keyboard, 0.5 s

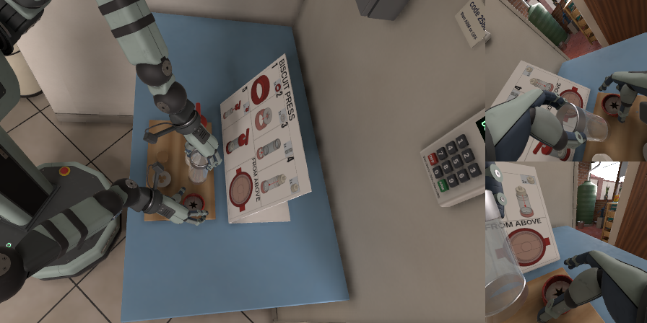R 38 868 292, 55 66 51, 67 0 -74, 81, tips 13 -10 103, 20 84 106, 5 86 106, -8 34 55. L 42 750 370, 0 100 0, -89 0 45, 46, tips 13 -9 105, 20 -68 105, 5 -68 105, -8 -36 47. Base. Camera 917, 18 88 44, 98 -20 0

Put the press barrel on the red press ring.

R> f20 w3 x25 thumb 0 9 0 index 0 -10 0 middle 0 -10 0 L> a1 r1 s28 q24 x15 thumb 0 -1 -1 index -1 1 0
